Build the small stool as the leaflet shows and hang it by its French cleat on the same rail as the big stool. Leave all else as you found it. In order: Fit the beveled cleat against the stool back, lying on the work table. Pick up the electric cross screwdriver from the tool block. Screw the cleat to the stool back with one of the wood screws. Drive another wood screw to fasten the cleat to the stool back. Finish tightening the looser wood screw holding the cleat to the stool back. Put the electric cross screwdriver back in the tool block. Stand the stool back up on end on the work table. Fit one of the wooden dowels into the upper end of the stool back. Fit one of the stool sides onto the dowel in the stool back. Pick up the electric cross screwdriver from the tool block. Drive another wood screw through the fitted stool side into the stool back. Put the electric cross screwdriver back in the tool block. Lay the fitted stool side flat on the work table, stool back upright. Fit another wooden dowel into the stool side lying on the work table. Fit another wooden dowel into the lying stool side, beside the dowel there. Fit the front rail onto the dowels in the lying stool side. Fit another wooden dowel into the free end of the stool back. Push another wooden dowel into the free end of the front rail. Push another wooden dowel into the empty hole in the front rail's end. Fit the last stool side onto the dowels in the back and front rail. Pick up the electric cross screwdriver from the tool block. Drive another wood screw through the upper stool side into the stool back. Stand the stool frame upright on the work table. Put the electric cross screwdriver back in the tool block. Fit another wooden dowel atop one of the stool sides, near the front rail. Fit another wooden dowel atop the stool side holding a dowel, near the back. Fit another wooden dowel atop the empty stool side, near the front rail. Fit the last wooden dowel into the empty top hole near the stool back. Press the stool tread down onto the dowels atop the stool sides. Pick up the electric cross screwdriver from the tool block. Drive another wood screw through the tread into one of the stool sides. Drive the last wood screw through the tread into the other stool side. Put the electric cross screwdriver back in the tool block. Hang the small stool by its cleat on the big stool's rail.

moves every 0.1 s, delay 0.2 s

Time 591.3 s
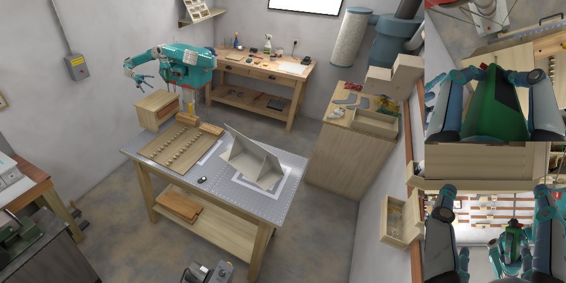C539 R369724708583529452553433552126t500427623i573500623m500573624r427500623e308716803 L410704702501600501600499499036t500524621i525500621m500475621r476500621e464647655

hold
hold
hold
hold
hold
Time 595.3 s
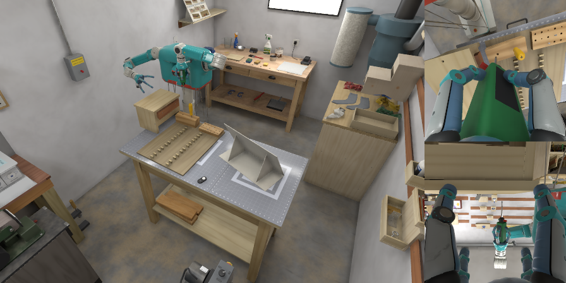C539 R369724708583529452553433552126t500427623i573500623m500573624r427500623e308716803 L449694672501600501600499497035t500524621i525500622m500475621r476500621e512651646

L547501465
L545506466499500500500
L542513468
L540520470
L536529472
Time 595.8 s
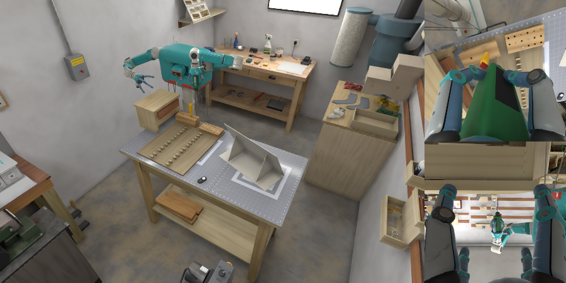C539 R369724708583529452553433552126t500427623i573500623m500573624r427500623e308716803 L474696652500600501600500497035t500524621i525500622m500475621r476500621e542657657

L534536474
L532541476499500500500
L530543477
L527540480
L523533483
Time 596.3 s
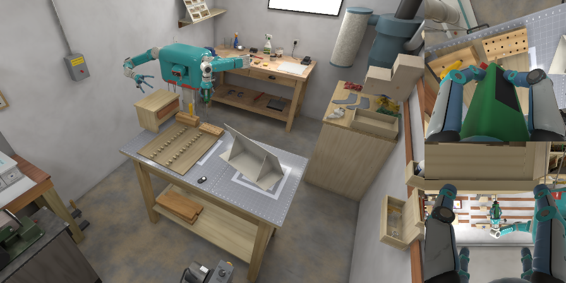C539 R369724708583529452553433552126t500427623i573500623m500573624r427500623e308716803 L493716638501600500600500497035t500524621i525500622m500475621r476500621e557660670

L516522488
L509513494
L504505498
hold
hold
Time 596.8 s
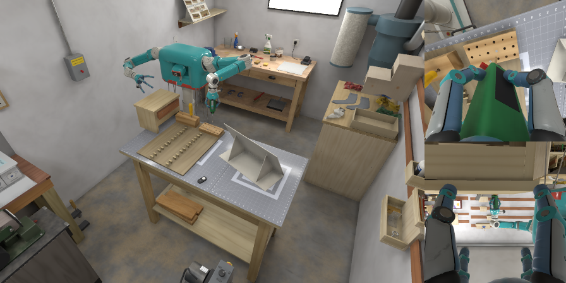C539 R369724708583529452553433552126t500427623i573500623m500573624r427500623e308716803 L502730631501600500600499497035t500524621i525500622m500475621r476500621e559662672

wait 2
L501503501
L501510501500500501500
L501517501
L502520501
L501516502
L501510502
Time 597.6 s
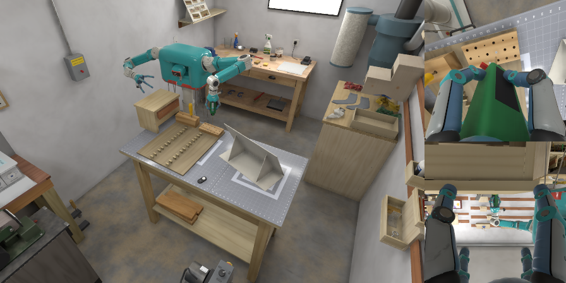C539 R369724708583529452553433552126t500427623i573500623m500573624r427500623e308716803 L502735631500600500600500497035t500524621i525500622m500475621r476500621e559663672

L500503501
hold
hold
hold
L500499501
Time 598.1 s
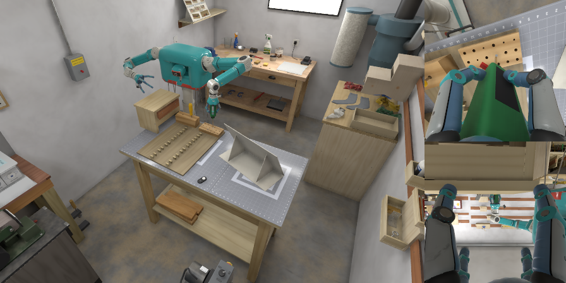C539 R369724708583529452553433552126t500427623i573500623m500573624r427500623e308716803 L503741631500600500600500497035t500524621i525500622m500475621r476500621e559664671

L500500501
L501501501
L501501500
L500501500
L500502501
hold
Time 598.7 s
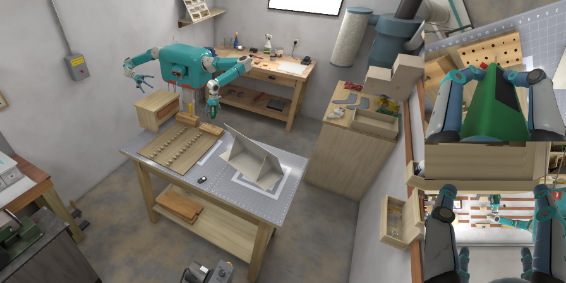C539 R369724708583529452553433552126t500427623i573500623m500573624r427500623e308716803 L503742631500600500600500497035t500524621i525500622m500475621r476500621e559665671

hold
L500501501500500500500
hold
L500500501
hold
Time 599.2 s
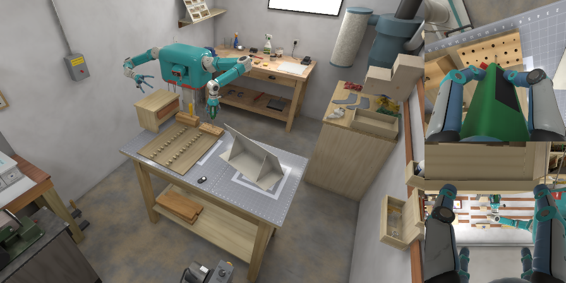C539 R369724708583529452553433552126t500427623i573500623m500573624r427500623e308716803 L503743631500600500600500497035t500524621i525500622m500475621r476500621e559665670

hold
L501494500
L501486501
L499473501
L497463504
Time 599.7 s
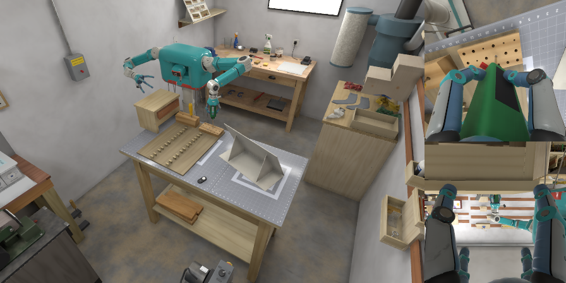C539 R369724708583529452553433552126t500427623i573500623m500573624r427500623e308716803 L503742631500600500600500497035t500524621i525500622m500475621r476500621e559665671

L491459512
L484458520
L476460529
L470462535
L468463537
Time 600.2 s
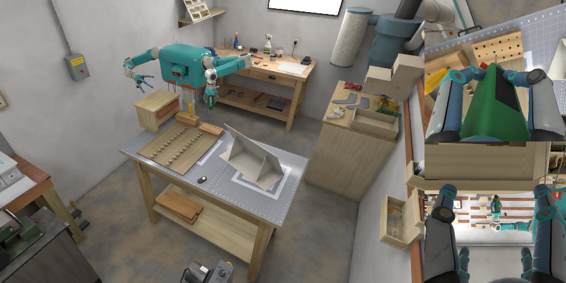C539 R369724708583529452553433552126t500427623i573500623m500573624r427500623e308716803 L498722637500600500600500497035t500524621i525500622m500475621r476500621e560661674

L469463537
L469463537
L468463537501500500500
L467464537e466490472
L466465537
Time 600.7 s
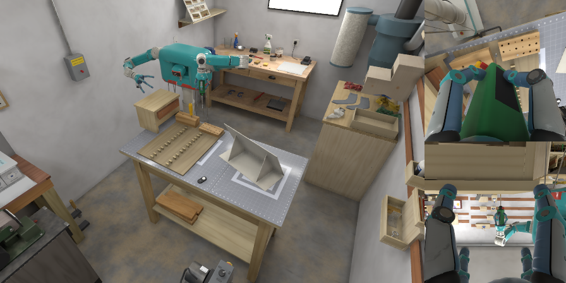C539 R369724708583529452553433552126t500427623i573500623m500573624r427500623e308716803 L481703657500600499600500497035t500524621i525500622m500475621r476500621e553660666

L464468536
L462473534
L458479532
L454485531
L451491529501500500500
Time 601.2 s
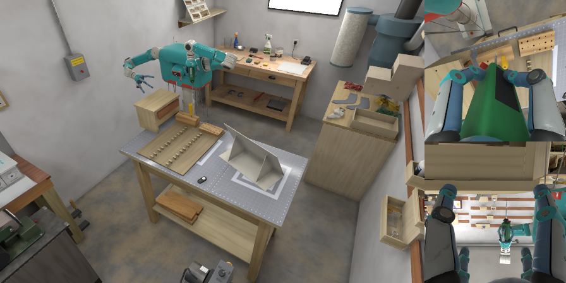C539 R369724708583529452553433552126t500427623i573500623m500573624r427500623e308716803 L461687675500600499600500497035t500524621i525500622m500475621r476500621e530652651

L449494527e437485498
L447497526e439487504
L446498526e440489509
L446498526e442491514
L448498525
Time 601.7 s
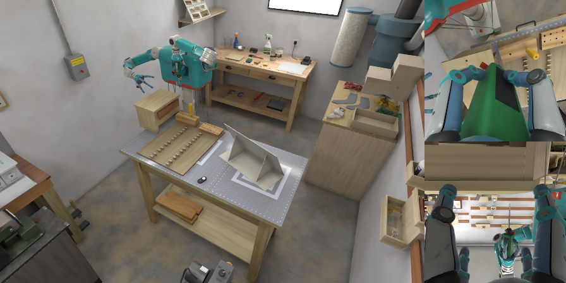C539 R369724708583529452553433552126t500427623i573500623m500573624r427500623e308716803 L433685690501600500600499498035t500524621i525500622m500475621r476500621e495644648

L456503521
L466506517501500501500
L481504509
hold
L501498500
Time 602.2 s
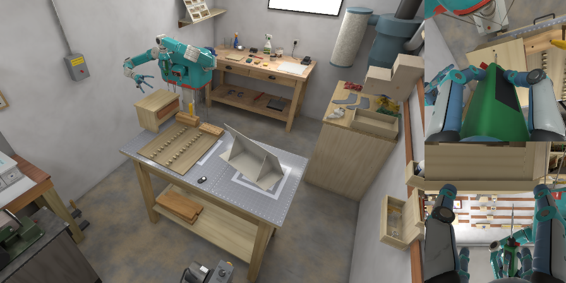C539 R369724708583529452553433552126t500427623i573500623m500573624r427500623e308716803 L410687701501600501600499498035t500524621i525500622m500475621r476500621e467642656

hold
hold
hold
L501503502
L502508503
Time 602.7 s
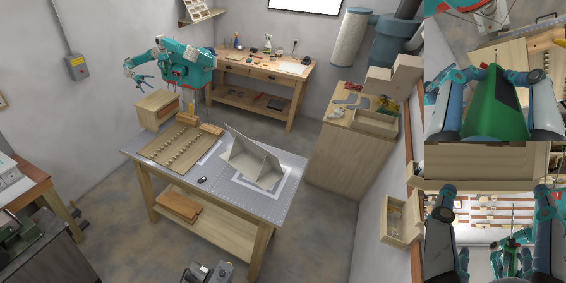C539 R369724708583529452553433552126t500427623i573500623m500573624r427500623e308716803 L409687701500600501600500498035t500524621i525500622m500475621r476500621e466642657

L503513503
L503515503
L502513502
L501510501
L500508501
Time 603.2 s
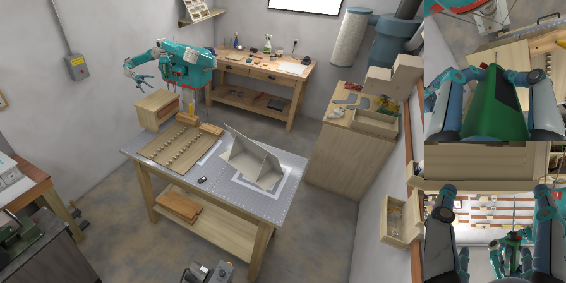C539 R369724708583529452553433552126t500427623i573500623m500573624r427500623e308716803 L410694702500600501600500498035t500524621i525500622m500475621r476500621e466645655

L500506501
L501503501
hold
hold
hold
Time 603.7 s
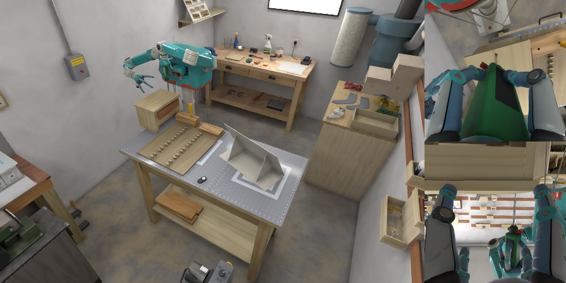C539 R369724708583529452553433552126t500427623i573500623m500573624r427500623e308716803 L410698702500600501600500497035t500524621i525500622m500475621r476500621e465647654

hold
L500498501
L500500501
L500503501
L501505501
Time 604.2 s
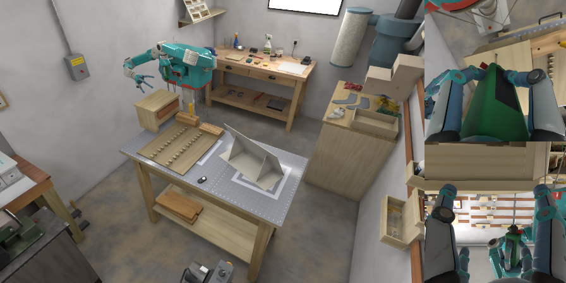C539 R369724708583529452553433552126t500427623i573500623m500573624r427500623e308716803 L410698702500600501600500497035t500524621i525500622m500475621r476500621e465647654

L501505501
L501506501
L500507501
L500508500
L500509500500501500500
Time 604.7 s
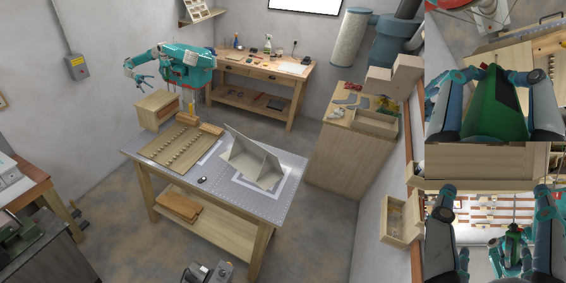C539 R369724708583529452553433552126t500427623i573500623m500573624r427500623e308716803 L410700702500600501600500498035t500524621i525500622m500475621r476500621e465648654

hold
hold
L500509500
hold
L500509500
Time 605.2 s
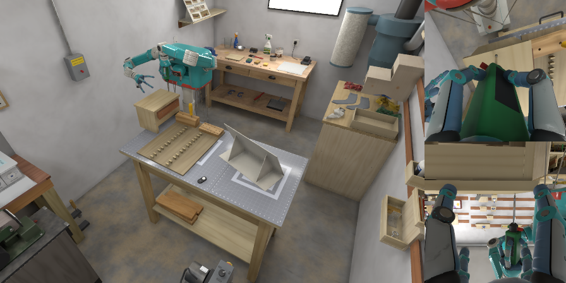C539 R369724708583529452553433552126t500427623i573500623m500573624r427500623e308716803 L410700702500600500600500497035t500524621i525500622m500475621r476500621e464648654

hold
L500509500
hold
L500509500
hold
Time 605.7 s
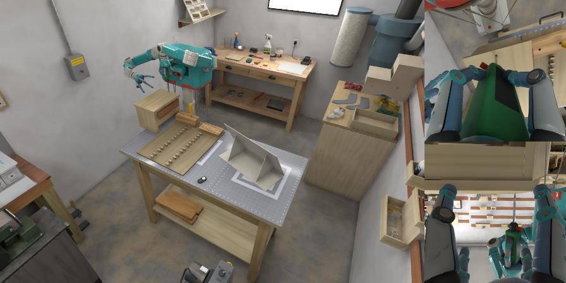C539 R369724708583529452553433552126t500427623i573500623m500573624r427500623e308716803 L410701702500600500600500498035t500524621i525500622m500475621r476500621e464648654

L500509500
hold
L500509500
L500509500
L500509500
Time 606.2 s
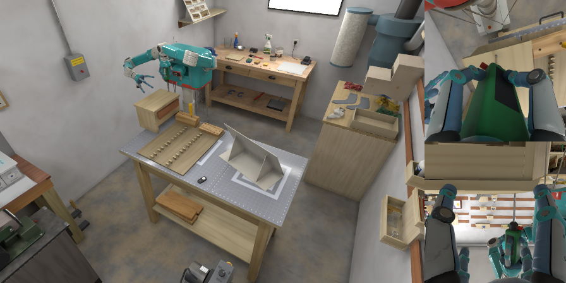C539 R369724708583529452553433552126t500427623i573500623m500573624r427500623e308716803 L410701702500600500600500498036t500524621i525500622m500475621r476500621e464649654

L500509500
L500509500
L500509500
L500509500
R500499500 L500509500
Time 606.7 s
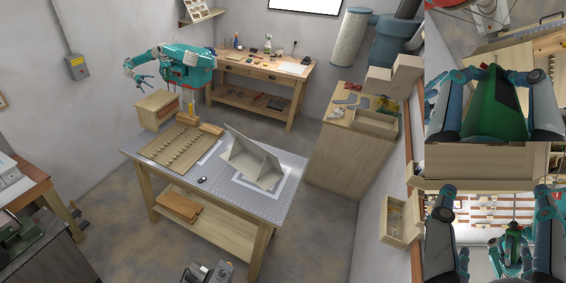C539 R369724708583529452553433552126t500427623i573500623m500573624r427500623e308716803 L410702702500600500600500498036t500524621i525500622m500475621r476500621e464649654

L500510500
hold
hold
hold
L500509500
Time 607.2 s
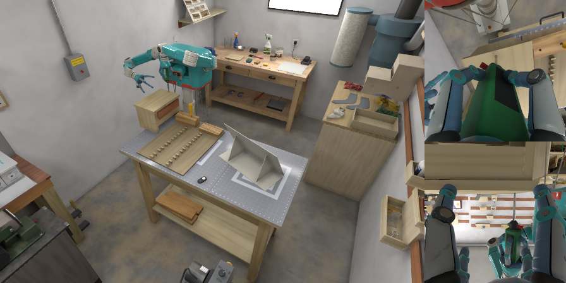C539 R370724708583529452553433552126t500427623i573500623m500573624r427500623e308716803 L410702702500600500600500498036t500524621i525500622m500475621r476500621e464649654

L500509500
L500509500
L500510500
hold
hold
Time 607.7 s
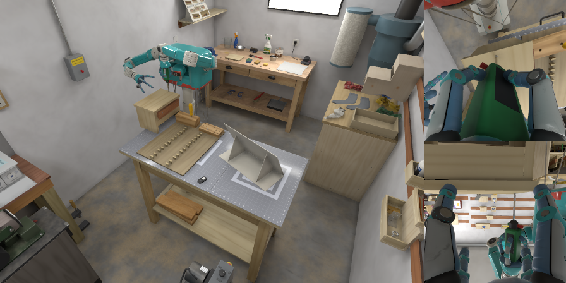C539 R369724708583529452553433552126t500427623i573500623m500573624r427500623e308716803 L410702702500600500600500498036t500524621i525500622m500475621r476500621e464649654

hold
hold
L500509500
L500510500
hold
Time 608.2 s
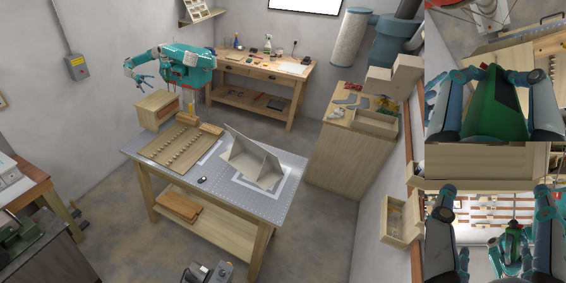C539 R369724708583529452553433552126t500427623i573500623m500573624r427500623e308716803 L410703702500600500600500498036t500524621i525500622m500475621r476500621e464649654

hold
hold
hold
hold
hold
hold
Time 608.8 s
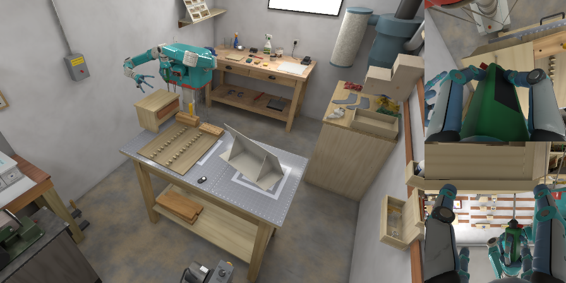C539 R369724708583529452553433552126t500427623i573500623m500573624r427500623e308716803 L410703702500600500600500499036t500524621i525500622m500475621r476500621e464650654

L500510500
hold
hold
hold
hold
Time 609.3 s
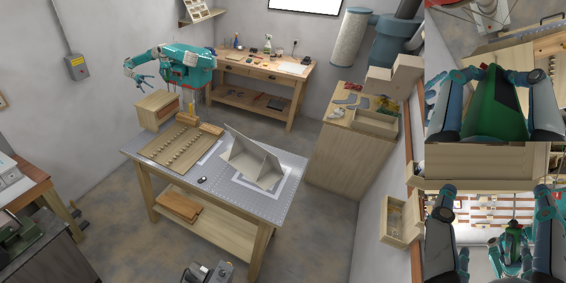C539 R370724708583529452553433552126t500427623i573500623m500573624r427500623e308716803 L410703702500600500600500499036t500524621i525500622m500475621r476500621e464649654

hold
hold
hold
L500509500
hold
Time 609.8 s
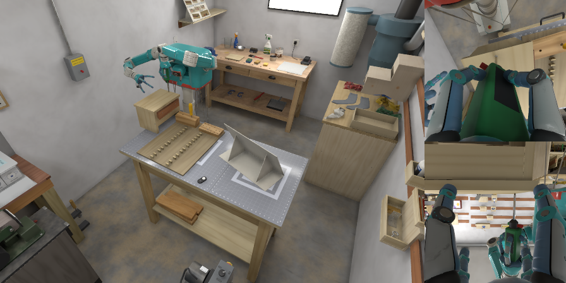C539 R370724708583529452553433552126t500427623i573500623m500573624r427500623e308716803 L410703702500600500600500499036t500524621i525500622m500475621r476500621e464649654

hold
hold
hold
L500510500
hold
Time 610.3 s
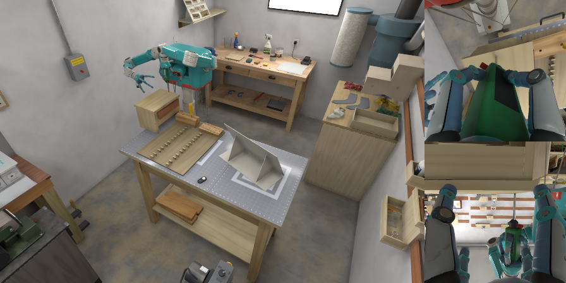C539 R370724708583529452553433552126t500427623i573500623m500573624r427500623e308716803 L410703702500600500600500499036t500524621i525500622m500475621r476500621e464649654

hold
hold
hold
hold
hold
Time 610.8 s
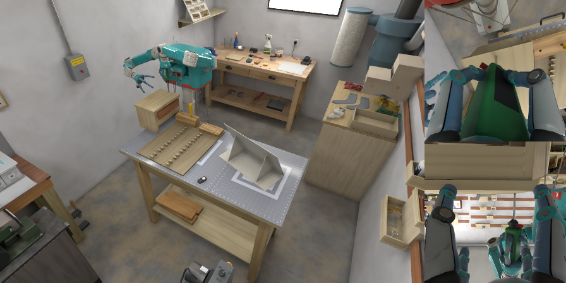C539 R370724708583529452553433552126t500427623i573500623m500573624r427500623e308716803 L410703702500600500600500499036t500524621i525500622m500475621r476500621e464650654

hold
L501499500
L503488497
L513481487
L528479477
L540484467
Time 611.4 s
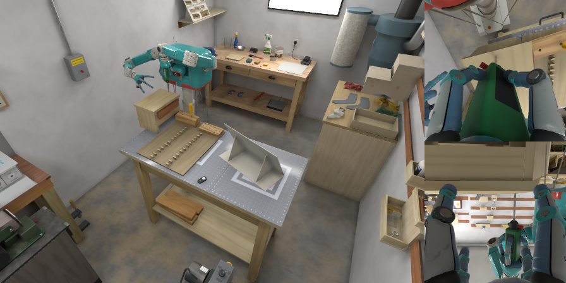C539 R369724708583529452553433552126t500427623i573500623m500573624r427500623e308716803 L410701701500600501600500498036t500524621i525500622m500475621r476500621e465649653

L545489461
L546493459
L546493459e564507492
L547492460e563506499
L548492460e563508504
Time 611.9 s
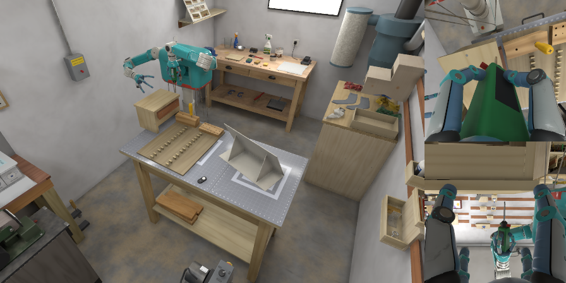C539 R369724708583529452553433552126t500427623i573500623m500573624r427500623e308716803 L430695683499600501600501497035t500524621i525500622m500475621r476500621e491651645

L547492459e560509509
L546494459
L544498461499500500500
L542503463
L539511466
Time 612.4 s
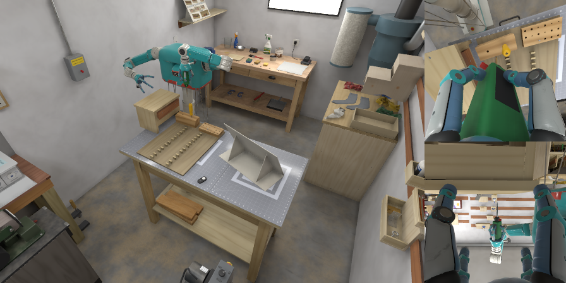C539 R369724708583529452553433552126t500427623i573500623m500573624r427500623e308716803 L456692661500600501600500497035t500524621i525500622m500475621r476500621e525655648

L536520468
L532531471
L529540474
L527545476
L526547477
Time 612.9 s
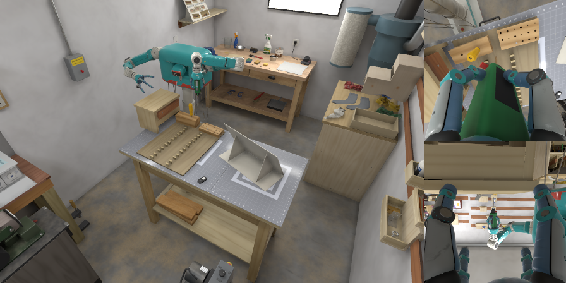C539 R369724708583529452553433552126t500427623i573500623m500573624r427500623e308716803 L476701642500600501600500497035t500524621i525500622m500475621r476500621e546661658

L524544479499500500500
L520538483
L514526489
L508514493
L504505497
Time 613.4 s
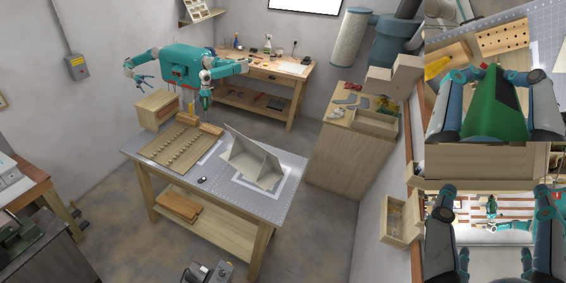C539 R369724708583529452553433552126t500427623i573500623m500573624r427500623e308716803 L490726630500600501600500497035t500524621i525500622m500475621r476500621e554666664

hold
hold
hold
hold
L500504501
L501511502
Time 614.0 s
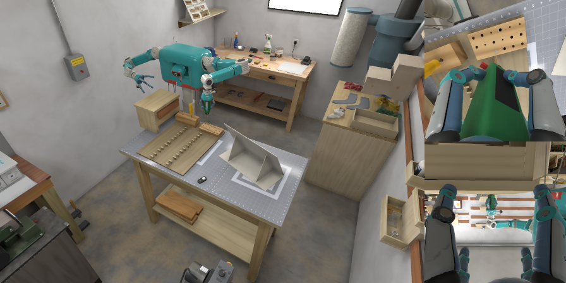C539 R369724708583529452553433552126t500427623i573500623m500573624r427500623e308716804 L492731628500600500600500497035t500524621i525500622m500475621r476500621e554667664

L502517502500499500500
L502519502e498501498
L501515502e498501498
L500508501499500500500
L500503501
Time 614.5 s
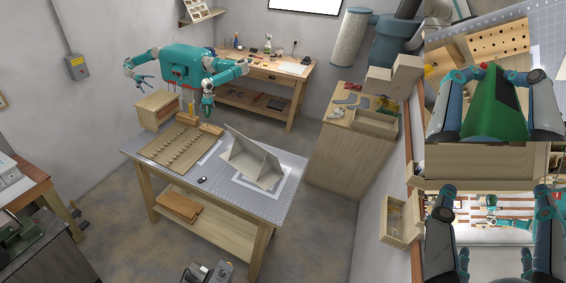C539 R369724708583529452553433552126t500427623i573500623m500573624r427500623e308716804 L493739629500600500600500497035t500524621i525500622m500475621r476500621e554668664

hold
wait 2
L500499501
L501501501
L501501501
L500501501
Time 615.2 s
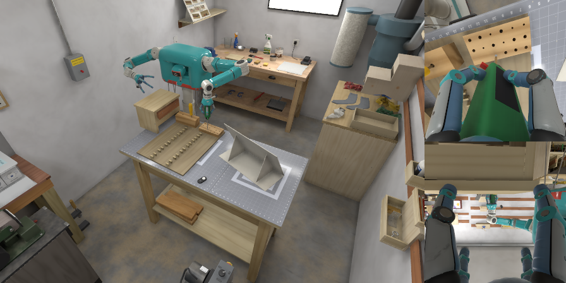C539 R369724708583529452553433552126t500427623i573500623m500573624r427500623e307716803 L492741629500600500600500498035t500524621i525500622m500475621r476500621e554669663

L500501501
L500502501
hold
L501501500
hold
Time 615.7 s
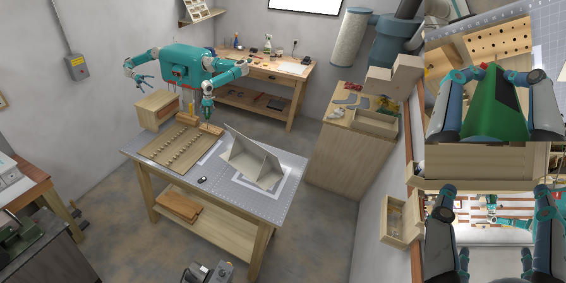C539 R369724708583529452553433552126t500427623i573500623m500573624r427500623e308716803 L492742629500600499600500497035t500524621i525500622m500475621r476500621e554669663

hold
hold
L500500501
hold
L501500501
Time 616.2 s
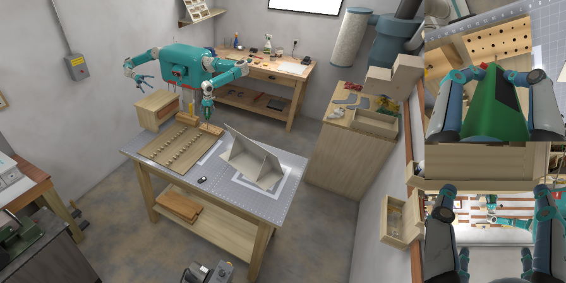C539 R369724708583529452553433552126t500427623i573500623m500573624r427500623e308716803 L492743629500600500600500498035t500524621i525500622m500475621r476500621e554669663

hold
hold
hold
L501494501
L500486501
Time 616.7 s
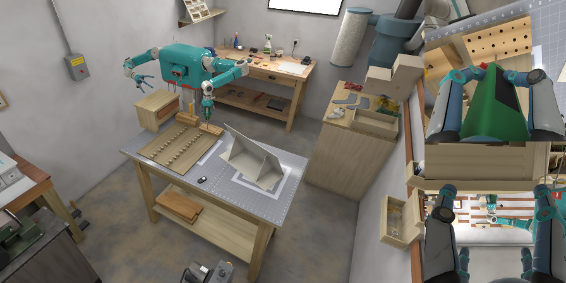C539 R369724708583529452553433552126t500427623i573500623m500573624r427500623e308716803 L492743629500600499600500498035t500524621i525500622m500475621r476500621e554669663

L498472500
L495462500
L484459499500498500500
L470461497501497500500
L458464495501496500500
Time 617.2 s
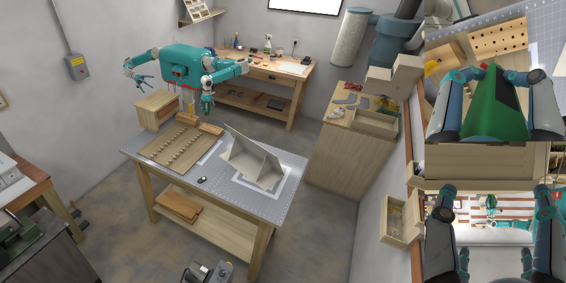C539 R369724708583529452553433552126t500427623i573500623m500573624r427500623e307716803 L491731629500600500600500498035t500524621i525500622m500475621r476500621e554667664

L450467494500495500500
L447468495500494500500e455498470
L447467495500494500500
L448467495500494500500
L448468495500495500500
